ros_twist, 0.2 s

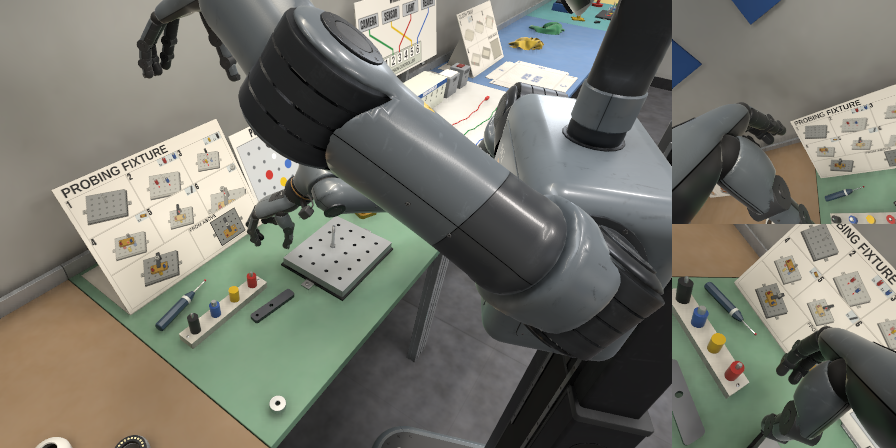R 534 -183 117, -1 0 -100, 100 0 -1, 48, tips 17 14 124, 26 78 125, 6 79 125, -13 40 67. L 601 -83 533, 0 0 -100, -100 0 0, 96, tips 17 13 122, 29 -106 123, 6 -107 125, -18 -107 121. Base. Camera 253 536 783, 14 -77 -63, -97 -22 4

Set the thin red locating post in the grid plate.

right_twist: {linear: {x: 0.103, y: 0.187, z: -0.025}, angular: {x: 0.00, y: 0.00, z: 0.00}}
right_gripper: {position: 0.044}
right_thumb: {thumb_x: 0.000, thumb_y: -0.005, thumb_z: 0.000}
right_index: {index_x: 0.000, index_y: 0.000, index_z: 0.000}
right_middle: {middle_x: 0.000, middle_y: 0.000, middle_z: 0.000}
right_ring: {ring_x: 0.000, ring_y: 0.003, ring_z: -0.006}
left_twist: {linear: {x: 0.000, y: 0.000, z: 0.000}, angular: {x: 0.00, y: 0.00, z: 0.00}}
left_gripper: {position: 0.096}
left_thumb: {thumb_x: 0.000, thumb_y: 0.000, thumb_z: 0.000}
left_index: {index_x: 0.000, index_y: 0.000, index_z: 0.000}
left_middle: {middle_x: 0.000, middle_y: 0.000, middle_z: 0.000}
left_ring: {ring_x: 0.000, ring_y: 0.000, ring_z: 0.000}
cmd_vel: {linear: {x: 0.000, y: 0.000}, angular: {z: 0.00}}
